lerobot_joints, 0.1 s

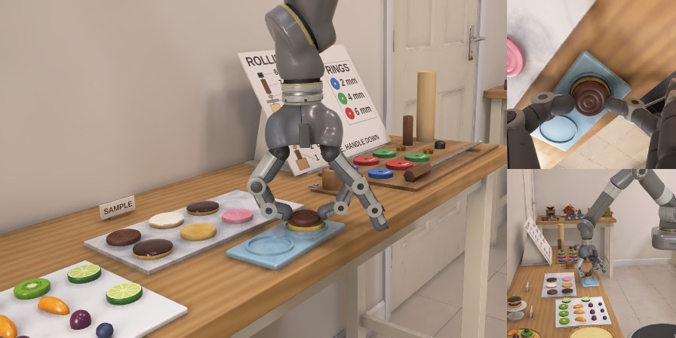R joints -54 46 -35 111 32 43 105, 514 219 26, -1 0 -100, -57 -82 0, 37, tips 0 -33 157, 30 110 169, 0 26 160, -30 105 171. Torso joints 748. Camera -96 658 292, 84 -48 -24, -51 -86 -6
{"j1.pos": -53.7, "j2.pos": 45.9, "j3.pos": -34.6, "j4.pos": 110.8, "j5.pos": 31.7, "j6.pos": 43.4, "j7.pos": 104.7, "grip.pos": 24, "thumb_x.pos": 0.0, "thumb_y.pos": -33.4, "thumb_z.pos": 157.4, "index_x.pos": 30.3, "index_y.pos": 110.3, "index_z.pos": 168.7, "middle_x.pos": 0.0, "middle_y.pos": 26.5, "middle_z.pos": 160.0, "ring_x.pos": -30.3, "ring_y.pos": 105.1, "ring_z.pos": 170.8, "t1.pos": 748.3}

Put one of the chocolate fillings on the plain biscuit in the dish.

{"j1.pos": -53.7, "j2.pos": 45.9, "j3.pos": -34.5, "j4.pos": 110.8, "j5.pos": 31.7, "j6.pos": 43.3, "j7.pos": 104.7, "grip.pos": 14, "thumb_x.pos": 0.0, "thumb_y.pos": -31.0, "thumb_z.pos": 156.5, "index_x.pos": 30.3, "index_y.pos": 114.2, "index_z.pos": 165.4, "middle_x.pos": 0.0, "middle_y.pos": 23.1, "middle_z.pos": 158.8, "ring_x.pos": -30.3, "ring_y.pos": 105.2, "ring_z.pos": 170.7, "t1.pos": 748.3}
